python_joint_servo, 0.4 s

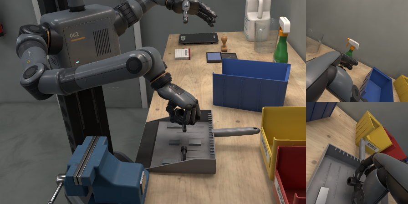R joints 70 33 -44 66 -126 69 -166, 706 -20 49, 6 -7 -100, 91 41 3, 0, tips 17 34 108, 25 54 109, 6 44 67, -13 41 58. L joints -66 83 96 142 -114 67 -44, 436 319 252, 83 -32 -47, -33 -94 5, 96, tips 17 13 122, 29 -106 124, 6 -107 125, -18 -107 121. Torso joints 578. Camera 1265 -525 541, -72 51 -48, 61 79 -8
right.servo_j([1.219, 0.581, -0.765, 1.157, -2.207, 1.197, -2.902])
right.gripper.move(0.000)
right.move_thumb(0.017, 0.034, 0.108)
right.move_index(0.025, 0.054, 0.109)
right.move_middle(0.006, 0.044, 0.067)
right.move_ring(-0.013, 0.041, 0.058)
left.servo_j([-1.158, 1.453, 1.675, 2.485, -1.987, 1.178, -0.767])
left.gripper.move(0.096)
left.move_thumb(0.017, 0.013, 0.122)
left.move_index(0.029, -0.106, 0.124)
left.move_middle(0.006, -0.107, 0.125)
left.move_ring(-0.018, -0.107, 0.121)
torso.move(0.578)

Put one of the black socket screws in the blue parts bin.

right.servo_j([1.264, 0.588, -0.756, 1.147, -2.182, 1.237, -2.909])
right.move_thumb(0.018, 0.040, 0.105)
right.move_index(0.025, 0.049, 0.106)
right.move_middle(0.006, 0.044, 0.065)
right.move_ring(-0.013, 0.042, 0.057)
